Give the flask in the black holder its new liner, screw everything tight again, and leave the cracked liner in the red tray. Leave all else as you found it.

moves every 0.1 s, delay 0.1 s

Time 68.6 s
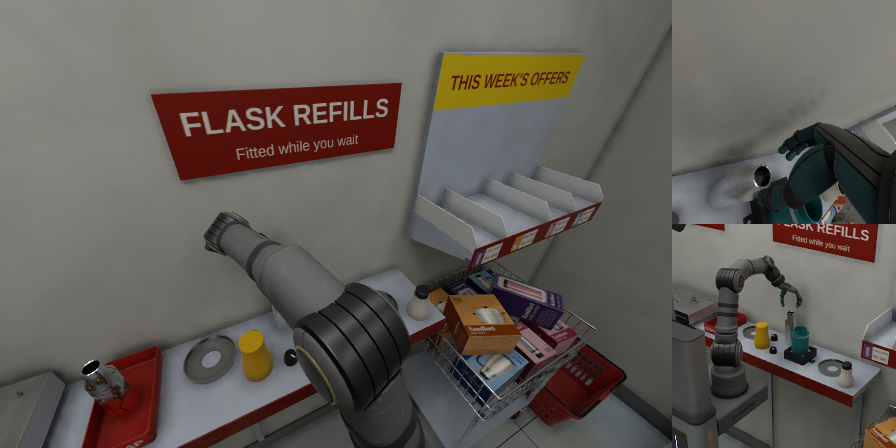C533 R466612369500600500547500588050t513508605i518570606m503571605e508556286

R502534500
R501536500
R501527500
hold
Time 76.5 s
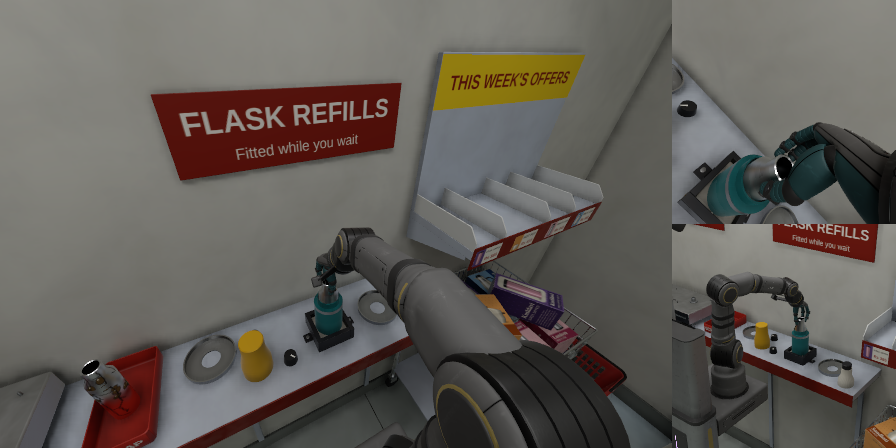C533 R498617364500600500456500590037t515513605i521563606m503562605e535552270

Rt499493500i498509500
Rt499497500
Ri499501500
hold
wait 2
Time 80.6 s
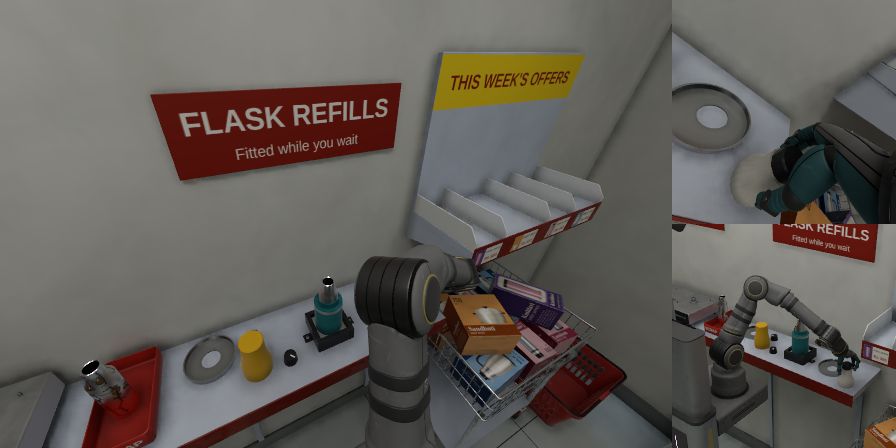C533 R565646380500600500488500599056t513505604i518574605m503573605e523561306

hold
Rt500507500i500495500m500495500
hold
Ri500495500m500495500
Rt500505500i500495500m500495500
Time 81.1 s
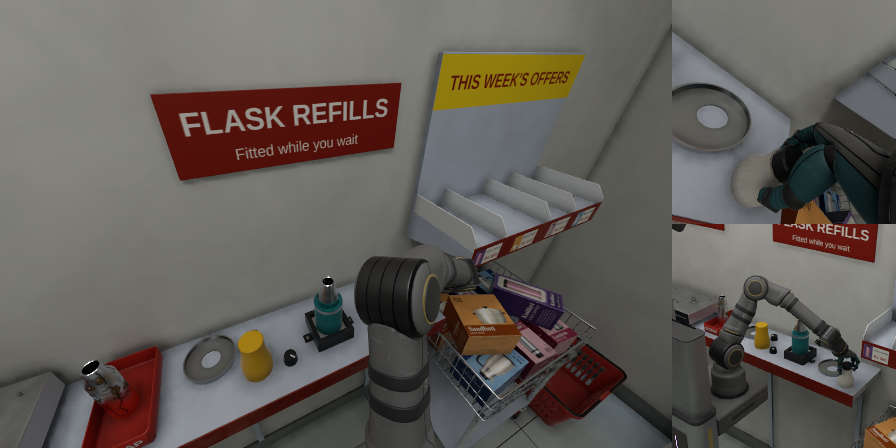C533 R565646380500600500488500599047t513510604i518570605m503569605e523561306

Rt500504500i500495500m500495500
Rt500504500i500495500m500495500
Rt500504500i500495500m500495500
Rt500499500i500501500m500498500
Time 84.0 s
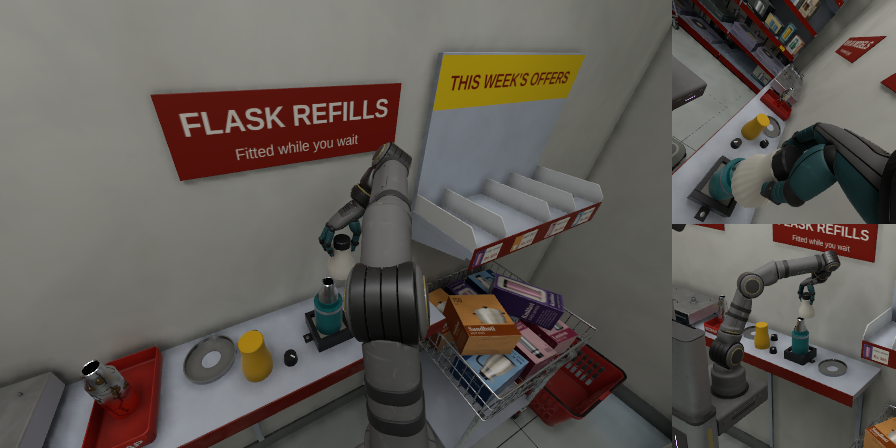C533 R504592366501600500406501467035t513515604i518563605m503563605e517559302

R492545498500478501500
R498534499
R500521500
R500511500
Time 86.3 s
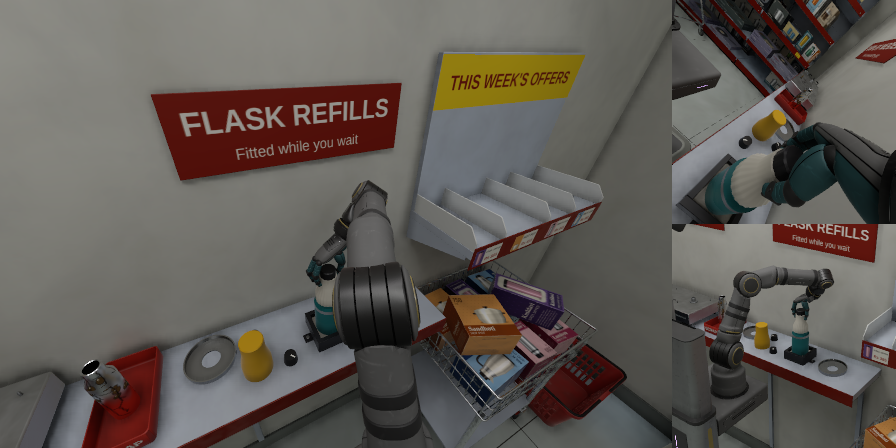C533 R499612364501600501405501468035t512515604i518563605m503563605e515559300

R500502502500577501500
R500503501500578501500
R501503501500579501500
R501502502501576501500
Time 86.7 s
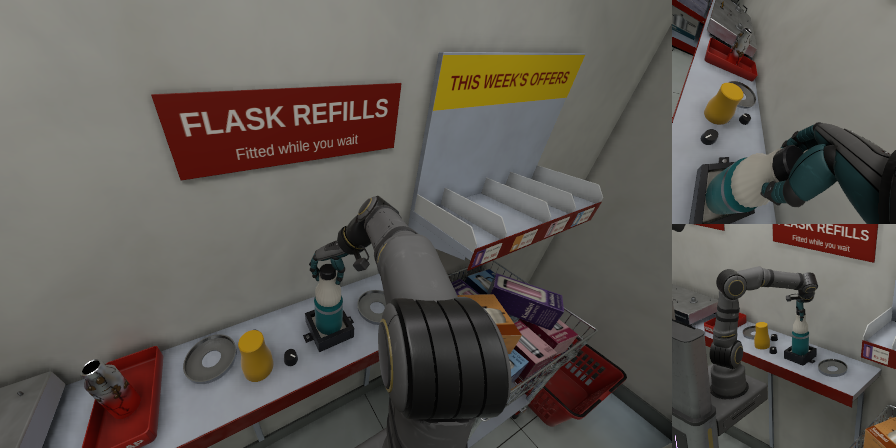C533 R499612364502600499410502544035t513515604i518563605m503563605e525552282

R500502502501573501500
R500502502502570501500
R500502502502568500500
R500502501502569500500
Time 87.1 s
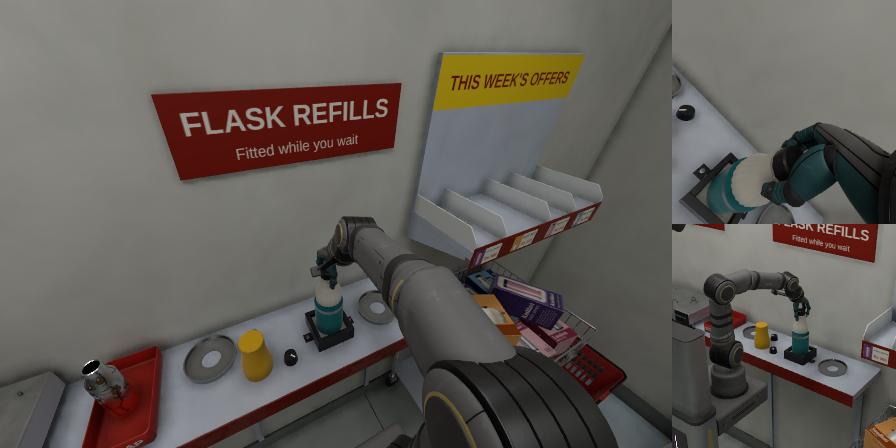C533 R499612364501600498465502594035t513515604i518563605m503563605e533552268

R501502502501572499500
R501502502501576499500
R501502502502579499500t504525493m501491498
R501502502502577499500
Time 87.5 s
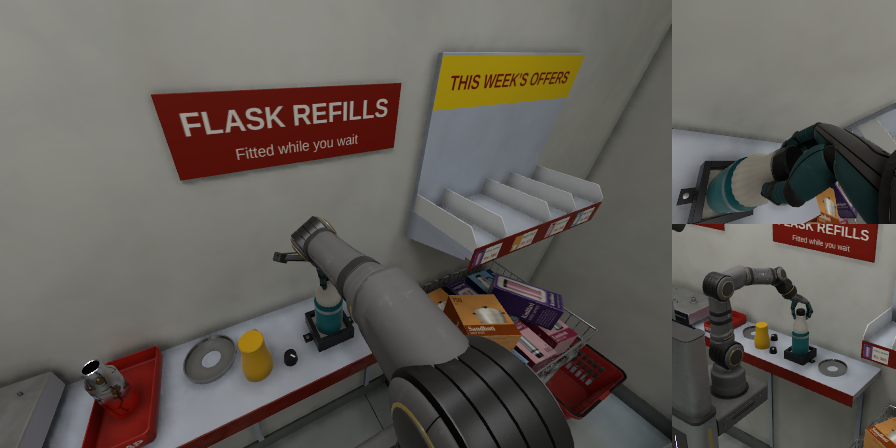C533 R499612364500600498537502593035t513515604i518563605m503563605e527551269

R502502501502570499500
R501502501501556499500
R501502501500537499500
hold
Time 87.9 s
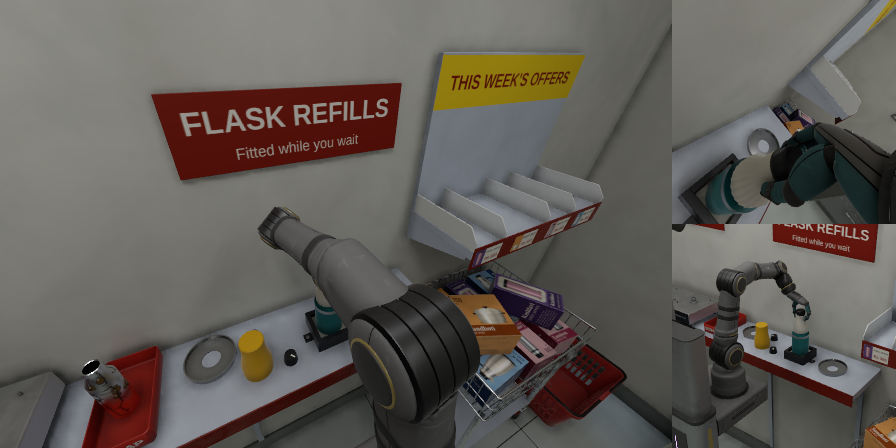C533 R499612364499600500588501547035t514515604i518563605m504563605e520553283

R501502501500508499500
hold
hold
hold
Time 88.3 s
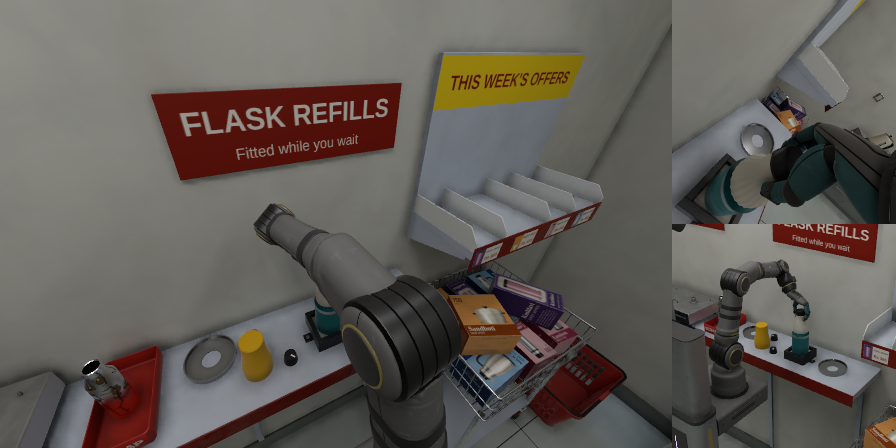C533 R499612364500600500593500537035t514515604i518563605m504563605e518554287

Rt501514497i499491498m500495499
R501502501500499500500t500501500i500499500m500499500
R501502501500497500500t500499500i500501500m500501500
R501502501500493500500t500499500i500502500m500502500
R501502501500480500500t500499500i500502500m500503500
R501501501500465500500t500498500i500503500m500503500
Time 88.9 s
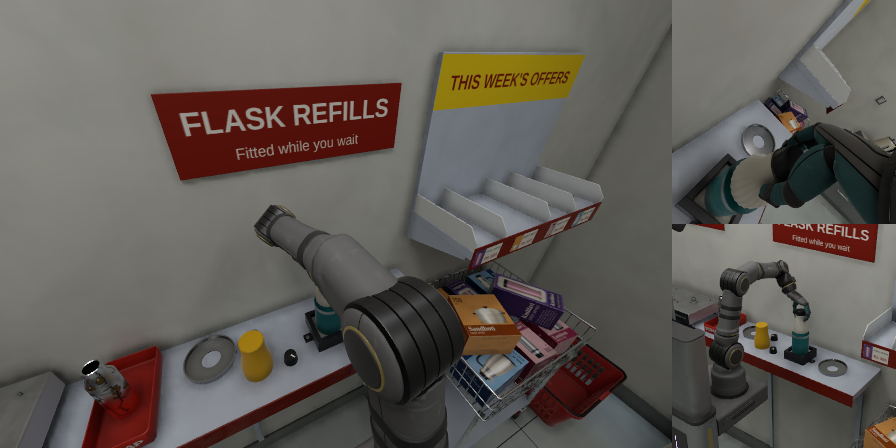C533 R499613364500600500591500541040t514513604i518565605m503565605e519553287

R501499500500448500500t500494500i500505500m500505500
R501499500500436500500t499494500
R500499500500429500500t499497500
R500499500500426500500
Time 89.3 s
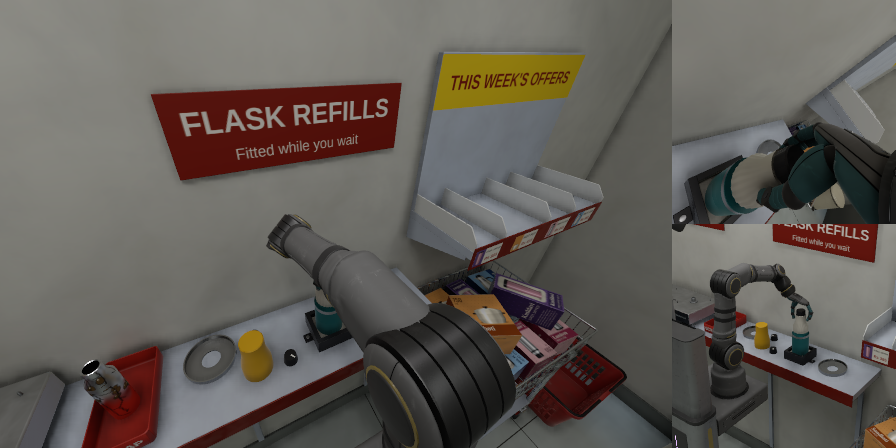C533 R499613364500600499559501581050t513507605i518570605m503569605e523552277

R500498500501427500500t500501500
R501498501502429501500
R501497502502432501500t500501500
R502498503502433501500
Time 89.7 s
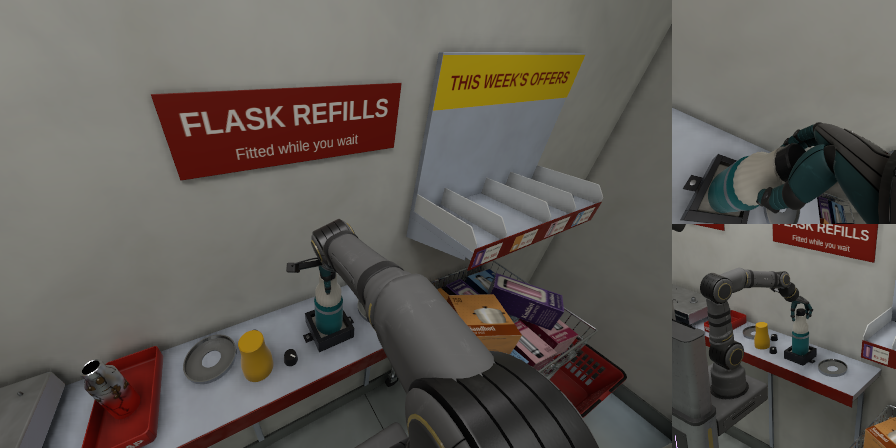C533 R499613364500600498487502599050t513508604i518570605m503570605e529552266

R501499503501432500500
R500499502501428501500
R499498502502425501500
R499497502502423502500
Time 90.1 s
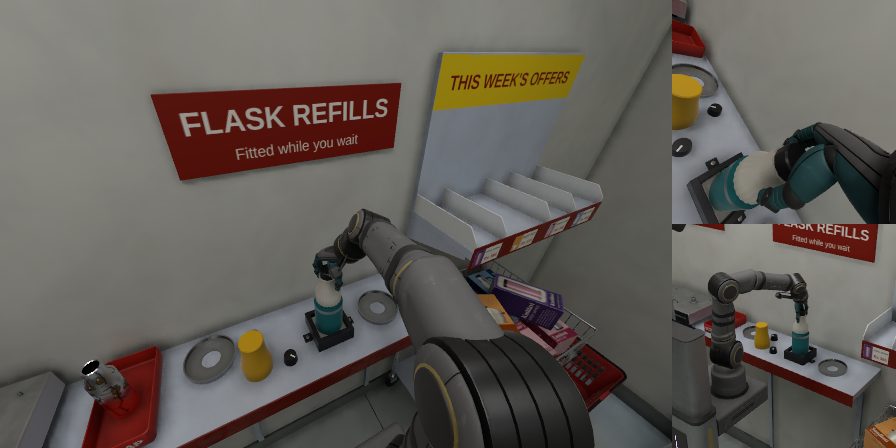C533 R499613364502600497426503567049t513508604i518570605m503570605e531551272

R499497503502422502500
R499498502501422502500e457521568
R499499501500425502500
R499500500500432502500
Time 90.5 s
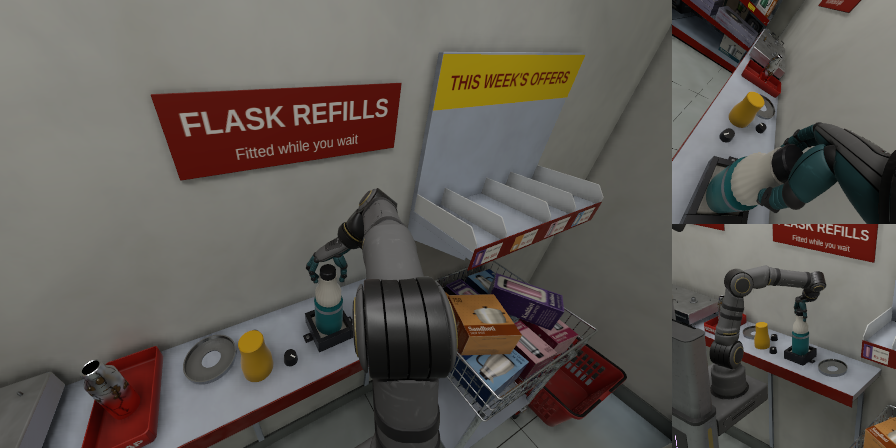C533 R499612364502600500400502493049t513508604i518570605m503570605e520554290

R500500500499446502500
R501501500499465501500
hold
hold
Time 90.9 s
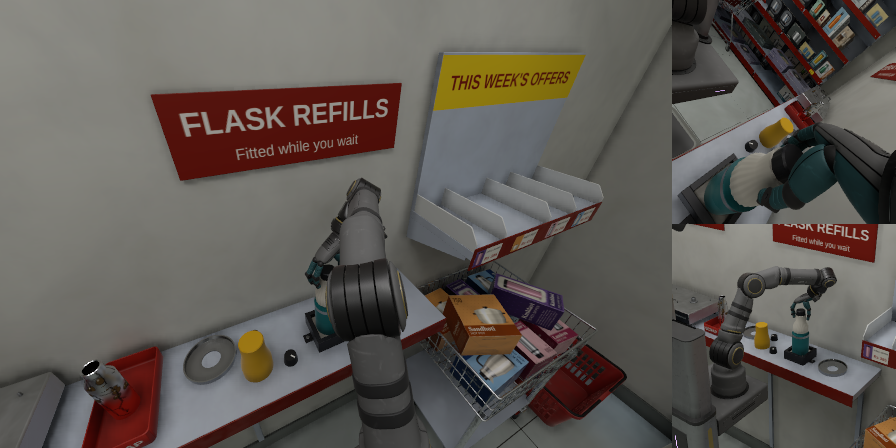C533 R499612364500600500419500442049t513508604i518570605m503570605e513561304

hold
R500499500
hold
Rt500505500i500494500m500495500
hold
R500500500t500505500m500495500
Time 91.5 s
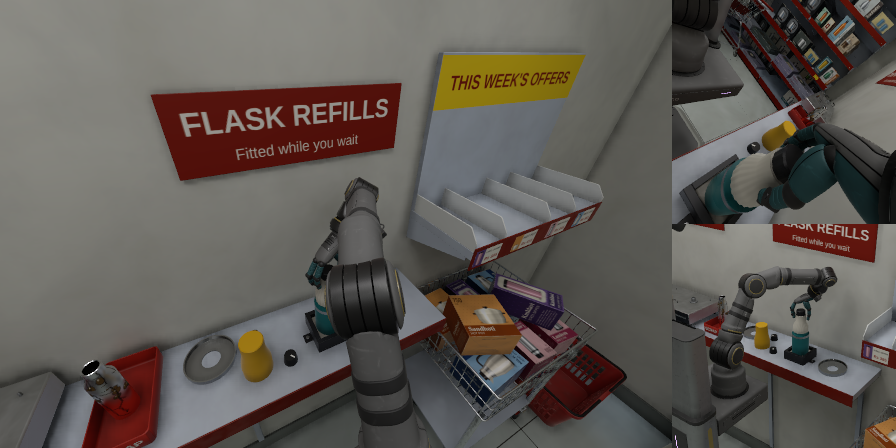C533 R499612364500600500421500439048t513509605i518569605m503569605e513562305

Rt500504500m500495500
Rt500504500i499501500m500495500
Rt500499500m500498500
Rt500507499i499494499
Rt501517496i500488498m500495498
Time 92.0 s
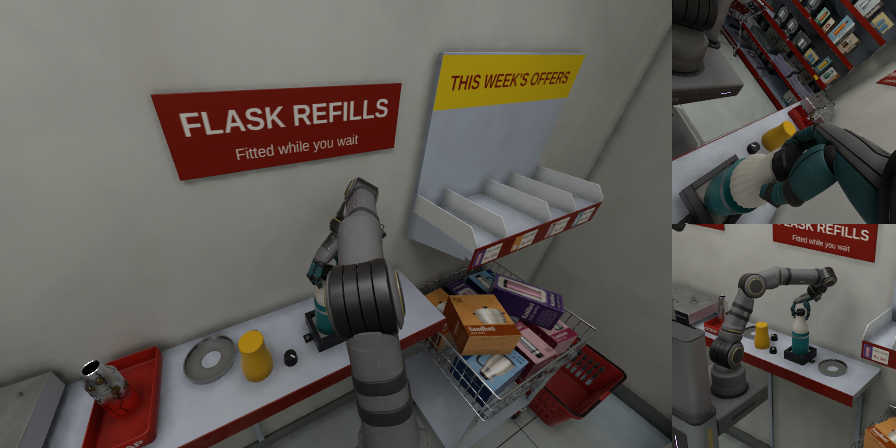C533 R499612364500600500421500439037t513514604i517565605m503564605e513562305

Rt501519496i500488498
Rt501516497i500490499
R500500500500507500500t501517497i500488498m500493499
R500500500500522500500
R500500500500540500500
R501500500500557500500
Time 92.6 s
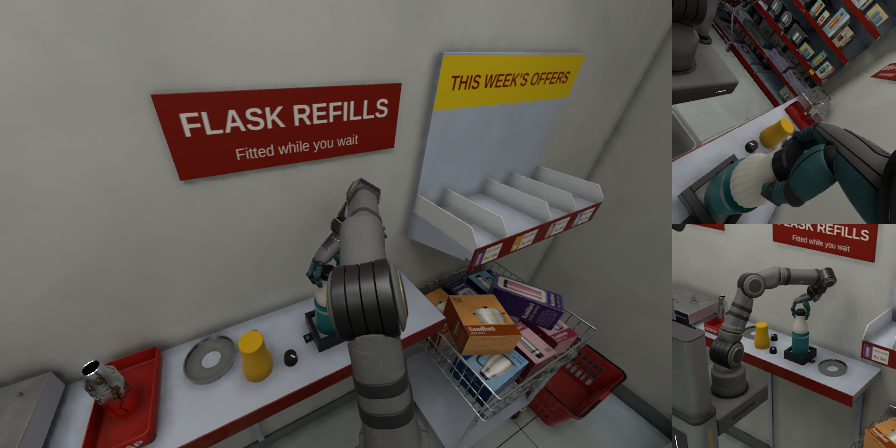C533 R499613364500600500415500448035t512515604i518564605m503562605e513561304

R501500500500568500500
R501500500500574500500
R501501500500577500500t503520496i499487498m501493498
R501501500500578500500t504522494i499486497
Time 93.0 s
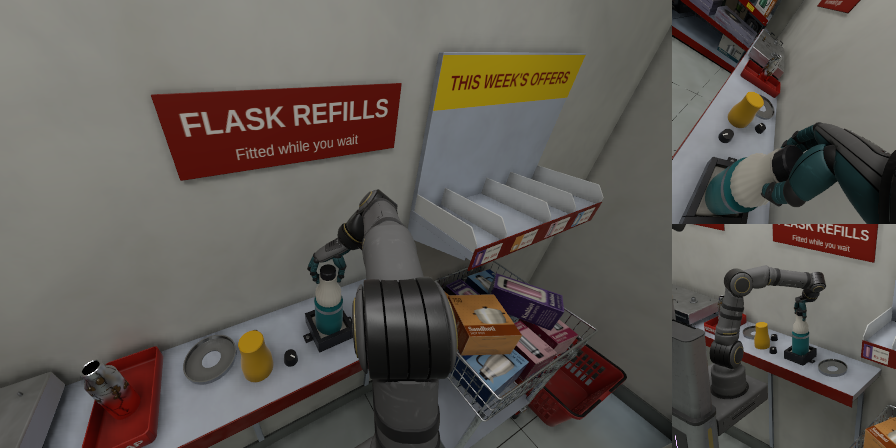C533 R499613364501600500401501514035t512515604i518564605m503563605e520554289

R501501500500577501500t504524493i499484496m501491497
R500500500501573501500
R499500501502570501500
R499500501502568500500t503523494m500491498
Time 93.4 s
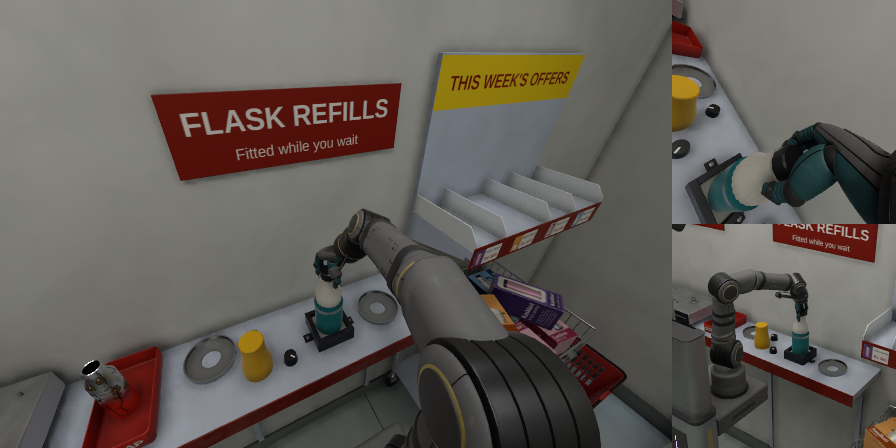C533 R499613364500600498441502581035t513516604i518564605m504563605e532552272

R499500501502568499500
R499501501501570499500
R500501502501574499500
R500501503501577499500
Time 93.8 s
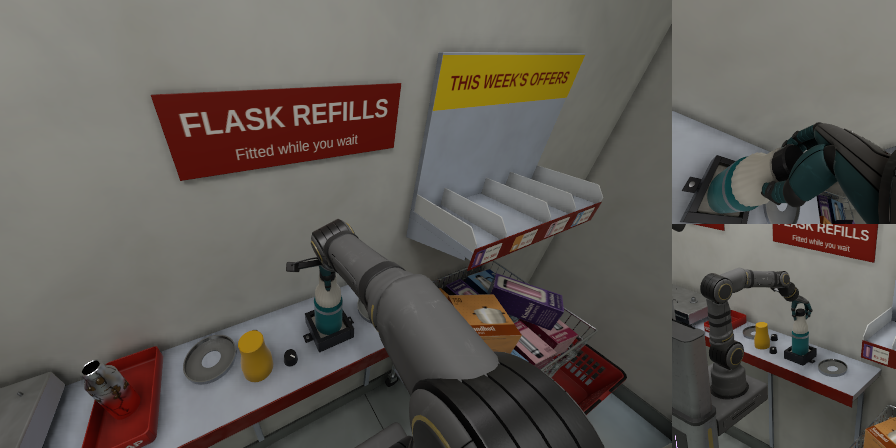C533 R499613364499600498508502600035t513516604i518564605m503562605e530552266

R501501503501578498500
R501500502501573498500
R501500501500566498500
R501500501500548498500
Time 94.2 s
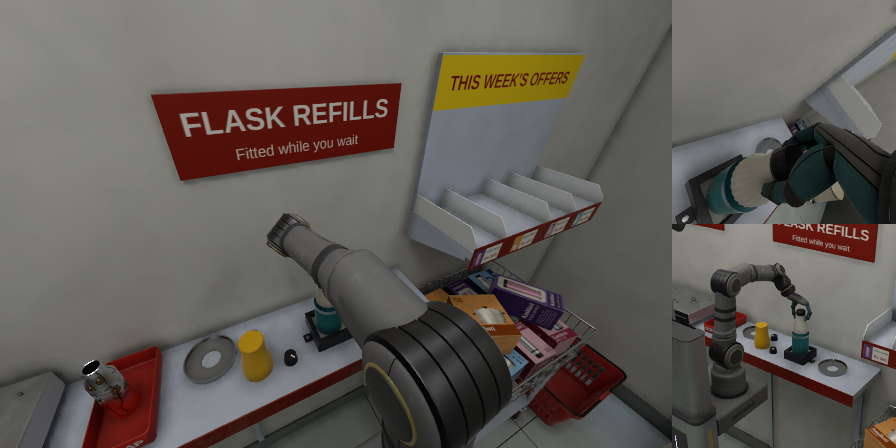C533 R499613364499600500576501565035t513516604i518563605m503562605e523552277

hold
R500500500500513499500
Rt504524494
hold
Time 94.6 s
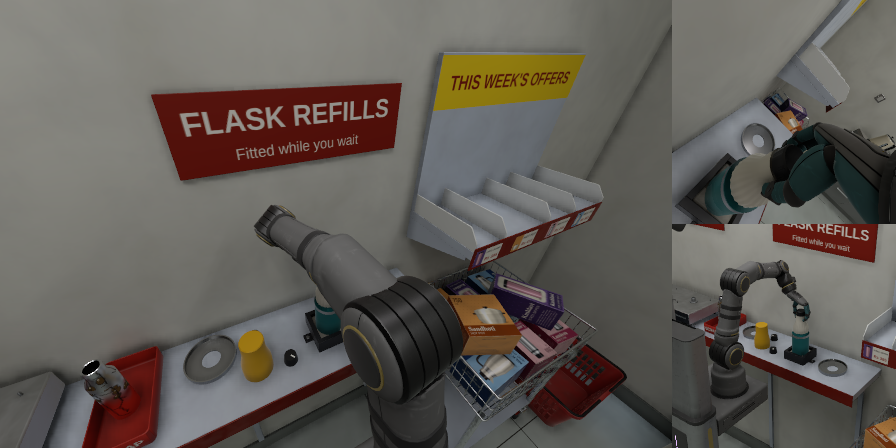C533 R499613364500600500593500538035t513516604i518563605m503562605e518554287

hold
Rt503521495i499486497m500493498
R501500501500499500500t501509498i499494499m500497499
R501500501500497500500t499500500i500501500m500501500
R501500501500493500500t500499500
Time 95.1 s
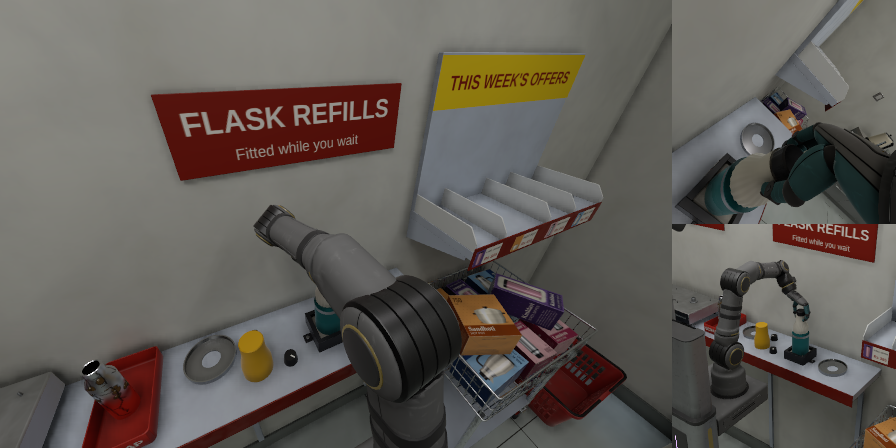C533 R499613364500600500593500537035t513515604i518564605m503562605e518554287

R500500501500480500500t500499500i500502500m500502500
R500500501500465500500t500498500i500502500m500502500
R500500500500448500500t500496500i500504500m500505500
R501500500500436500500t499493500i500506500m500507500
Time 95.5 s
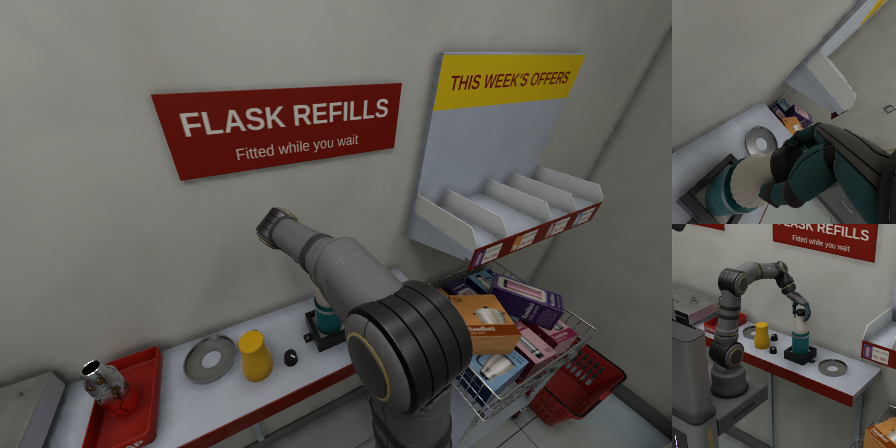C533 R499613364500600500586500551040t513513604i518566605m503565605e520553284

R501499500500428500500t499496500i500504500m500505500
R501499500500425500500i500501500
R500498501501427500500
R500498501502429500500t500501500e524502487
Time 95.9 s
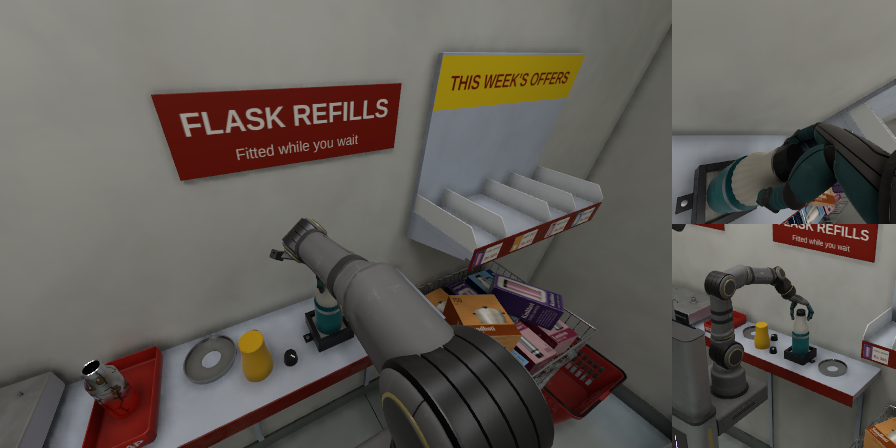C533 R499613364500600498533502594051t513508604i518571605m503570605e526551270

R501498502502432501500
R501499502502433501500
R502500503501432501500
R501500503501429501500
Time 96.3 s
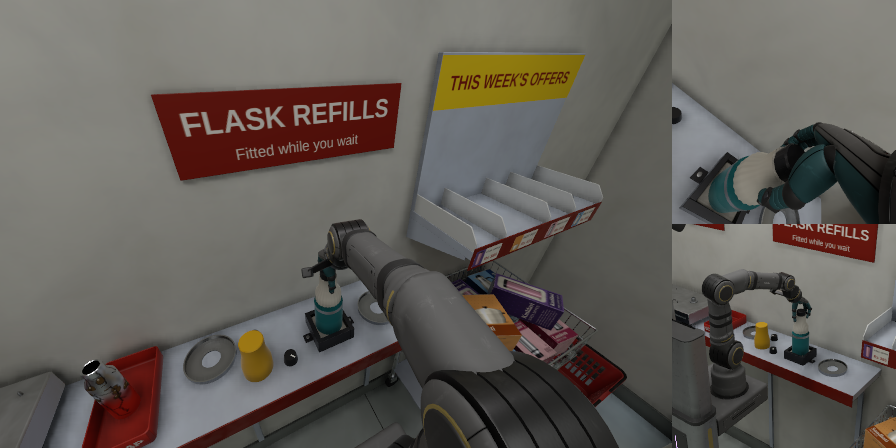C533 R499613364500600498463502593049t513508604i518570605m503571605e532552268

R500498503502425501500
R499497503503423502500
R498497502503422502500
R499498502502422502500
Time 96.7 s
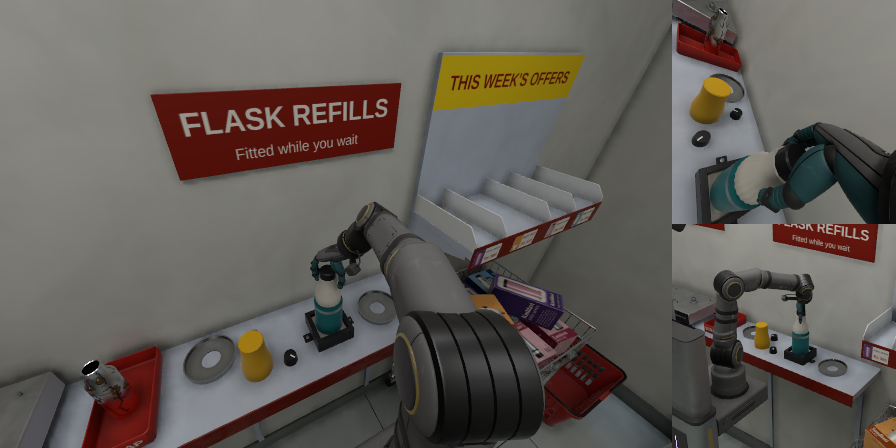C533 R499613364502600498409502542049t513509604i518570605m503571605e526552280

R499499501500425502500
R500500500499432502500
R500501500499446501500
R501501500499465501500
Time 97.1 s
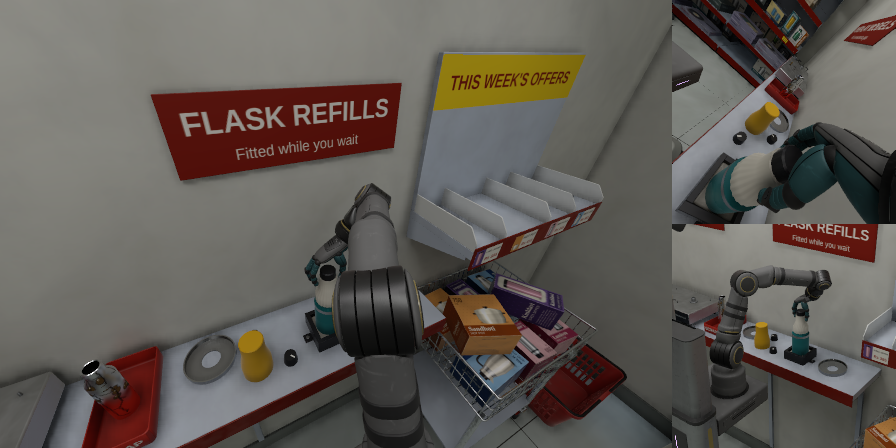C533 R499613364501600501406501466049t513509604i518570605m503571605e514558299

hold
hold
hold
hold
